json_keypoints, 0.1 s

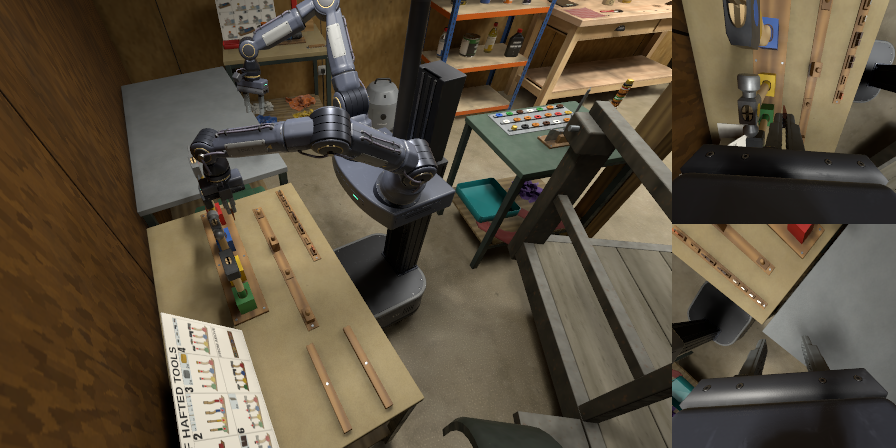R 374 -429 1080, 13 12 -98, 71 -71 0, 49. L 600 43 1050, -1 0 -100, -100 0 1, 5. Base. Camera 622 800 1746, -30 -60 -74, -89 45 -1
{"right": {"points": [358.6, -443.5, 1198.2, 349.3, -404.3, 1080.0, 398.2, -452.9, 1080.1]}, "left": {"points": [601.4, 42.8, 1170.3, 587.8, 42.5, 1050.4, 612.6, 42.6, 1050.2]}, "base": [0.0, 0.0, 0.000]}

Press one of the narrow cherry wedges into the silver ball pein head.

{"right": {"points": [358.6, -443.5, 1198.1, 349.3, -404.3, 1080.0, 398.1, -452.9, 1080.1]}, "left": {"points": [622.4, 45.1, 1190.5, 611.6, 45.2, 1070.6, 631.6, 45.3, 1070.4]}, "base": [-0.1, 0.0, 0.000]}
